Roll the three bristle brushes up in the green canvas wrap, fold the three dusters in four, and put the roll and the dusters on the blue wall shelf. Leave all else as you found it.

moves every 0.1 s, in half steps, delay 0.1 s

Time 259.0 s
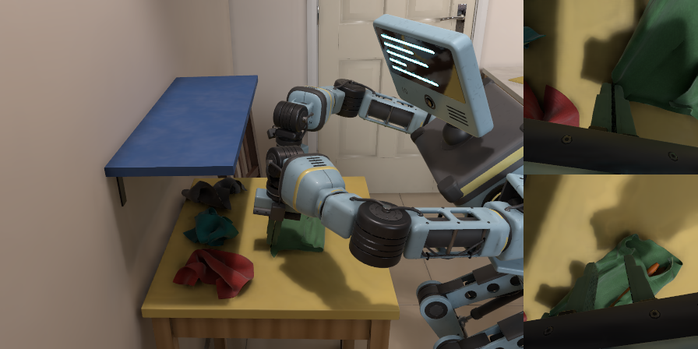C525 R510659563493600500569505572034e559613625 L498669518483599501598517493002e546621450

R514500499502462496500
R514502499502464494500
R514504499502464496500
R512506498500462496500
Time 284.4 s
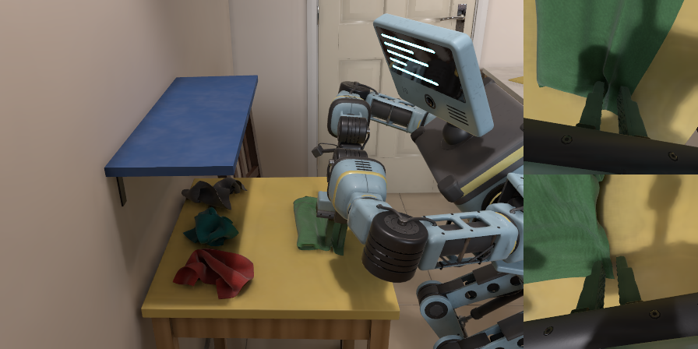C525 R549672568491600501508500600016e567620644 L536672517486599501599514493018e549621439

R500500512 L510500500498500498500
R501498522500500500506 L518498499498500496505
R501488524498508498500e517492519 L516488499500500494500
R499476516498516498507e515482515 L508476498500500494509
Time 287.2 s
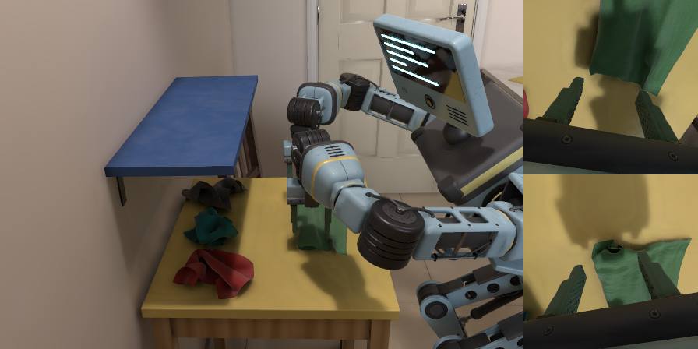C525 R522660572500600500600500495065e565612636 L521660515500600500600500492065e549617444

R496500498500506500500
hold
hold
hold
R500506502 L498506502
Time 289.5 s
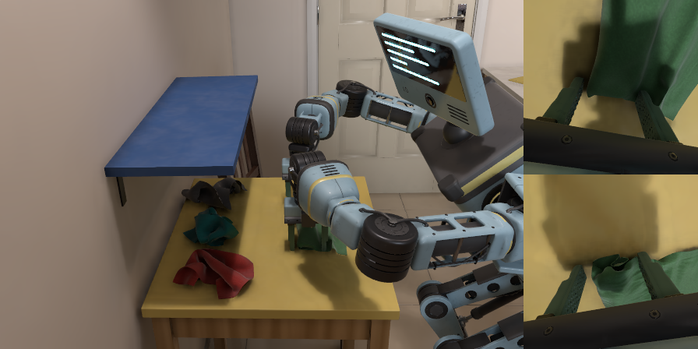C525 R521673572500600499600500493065e564618637 L520673516500600500600500492065e547624444

R498508500
R500506500502500500493 L500506500500500500493
hold
hold
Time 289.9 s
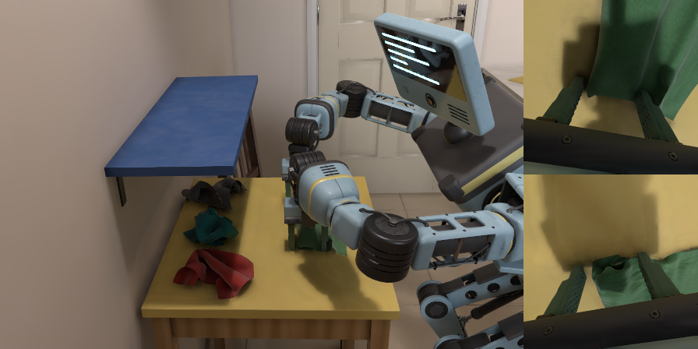C525 R522674572501600500600499493062e563618637 L520673516501600500600499492064e547624444

R498506500500500502500 L498504500500500502500
hold
R498504500
hold
hold
R498506500
hold
hold
R498504500
hold
R498506500 L498506500
hold
L498504500
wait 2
R498504500
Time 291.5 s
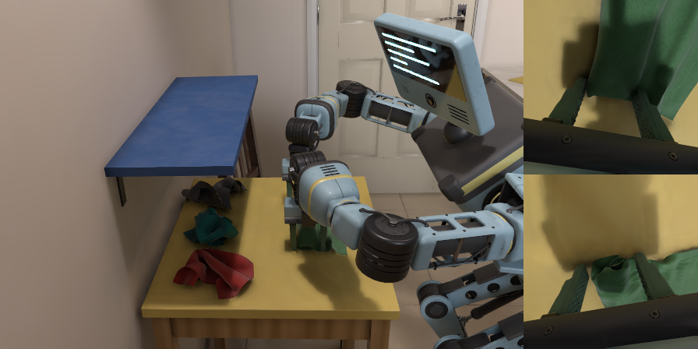C525 R522673572501600500600499493058e563618637 L520673516500600500600500492058e547624444

hold
L498506500
R498506500
L498504500
hold
hold
hold
L498506500
hold
R498504500
L498504500
R498506500
hold
hold
hold
L498506500
hold
hold
L498504500
hold
hold
hold
R500504500
L498506500
R498506500
hold
L498504500
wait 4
R500504500500500502493 L498506500500500502493
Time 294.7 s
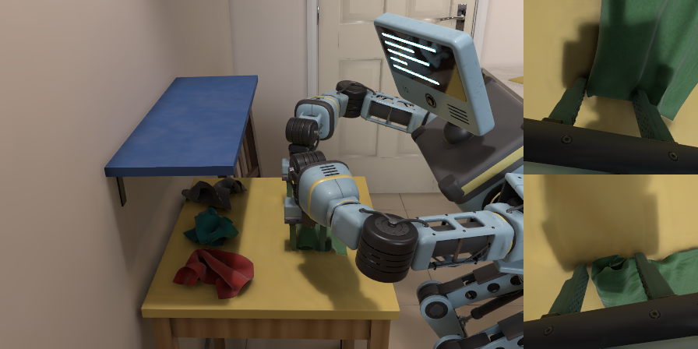C525 R521673572501600500600499493058e563618636 L520673516500600500600500492058e547625444

hold
L498504498
hold
R498506500500500500493 L498504500500500500493
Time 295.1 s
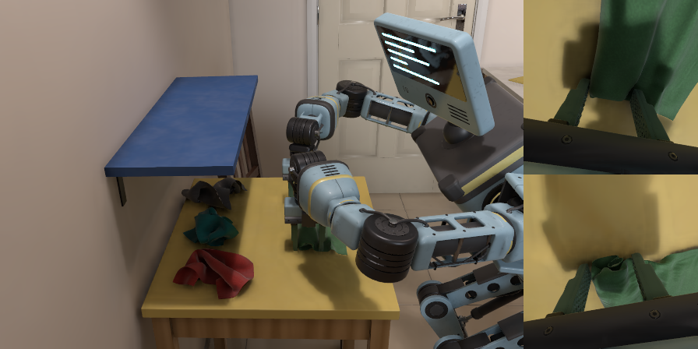C525 R522673572500600500600500493051e564618637 L520673516500600500600500492051e547625444

hold
hold
hold
R498506500502500502493 L500506500500500502493
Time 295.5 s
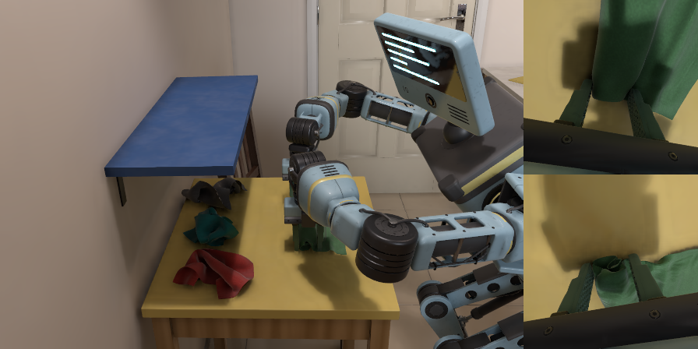C525 R522673572500600499600500493044e564618637 L520673516500600500600500492044e547625444

hold
R498506502500500500500 L498504500
hold
R498506500500500500493 L498506500500500500493
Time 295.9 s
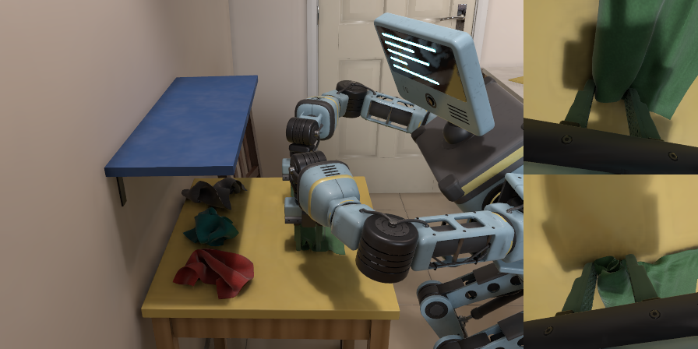C525 R522673572501600500600499493037e563618637 L520673516500600500600500492037e547625444

hold
L498504500
hold
R498506500500500502494 L498504500500500500494
hold
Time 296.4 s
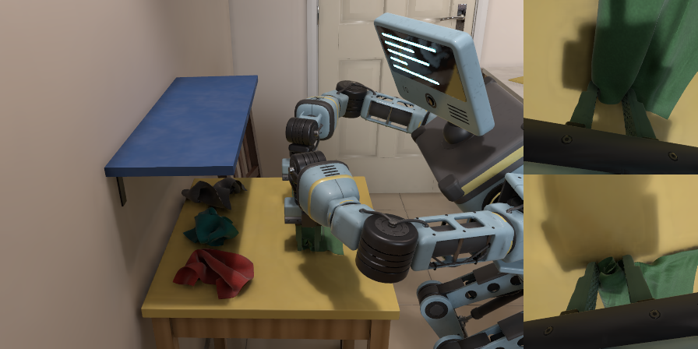C525 R522673572500600500600500493025e563618637 L520673516500600500600500492025e547625444

hold
hold
R498506500502500500493 L498506500500500502493
hold
hold
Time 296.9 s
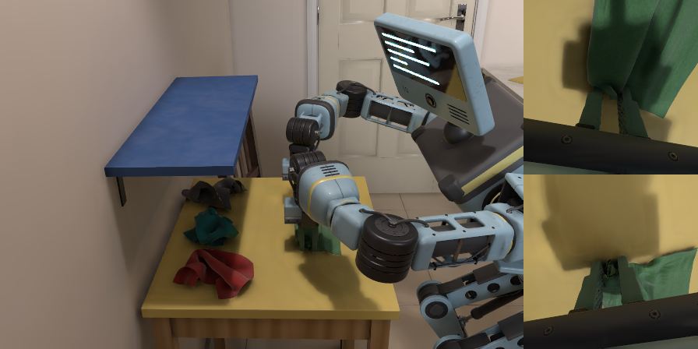C525 R522673572500600500600500493018e563618636 L520673516500600500600500492018e547625444

L498504500
R498506500500500500493 L498504500500500500493
hold
hold
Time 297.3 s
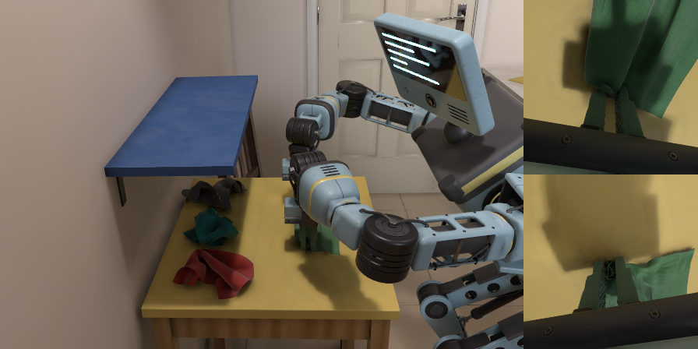C525 R521673572500600500600500493012e563618636 L520673516500600500600500492012e547625444

hold
R500506500500500500496 L498506500500500500496
hold
hold
